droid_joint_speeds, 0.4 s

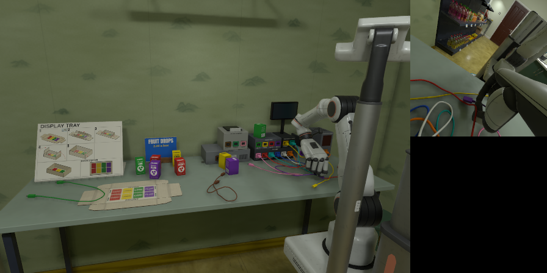R joints 12 23 92 -54 126 126, 475 -150 847, -1 -5 -100, -100 0 1, 0, tips 24 57 155, 26 75 157, 9 64 89, -15 61 80, -31 59 72. Torso joints 344. Base. Camera -563 670 1391, 94 -21 -27, -21 -98 1

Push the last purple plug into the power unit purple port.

[-0.06, -0.18, 0.29, 0.07, -0.17, 0.25, 1.00, 0.000, 0.000, 0.000, 0.000, 0.000, 0.000, 0.000, 0.000, 0.000, 0.000, 0.000, 0.000, 0.000, 0.000, 0.000, 0.000, 0.000, 0.000, 0.000]
